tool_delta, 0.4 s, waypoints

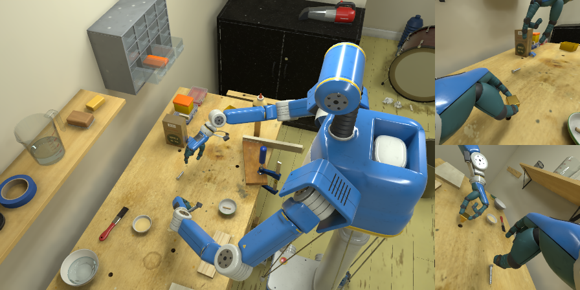R -146 1261 1037, -24 95 -19, -76 -31 -58, 32, tips 15 14 124, 15 79 125, 6 44 74. L -156 1358 854, 41 81 42, 70 1 -71, 11, tips 15 -27 124, 15 -62 125, 7 -44 63. Base. Camera 1436, -2 75 67, 100 2 0

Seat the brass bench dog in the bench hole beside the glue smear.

R500500500t500500500i500500500m500500500 L476496505506518491489t503482495i503516494m500500500 B500500500
